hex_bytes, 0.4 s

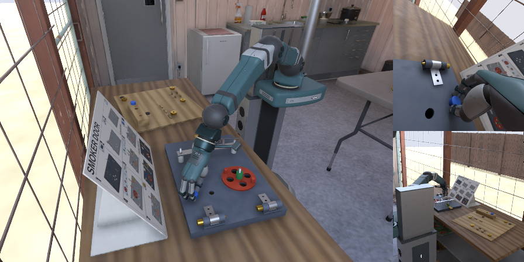R 2 540 510, -1 100 -1, -60 -1 -80, 16, tips 13 33 124, 24 63 125, 4 64 125. Base. Camera 581, 1 53 85, 100 -1 0

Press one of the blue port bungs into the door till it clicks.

7FC7FE7AB800800800B4F7DA69E8658188DB8278038DF838800800800
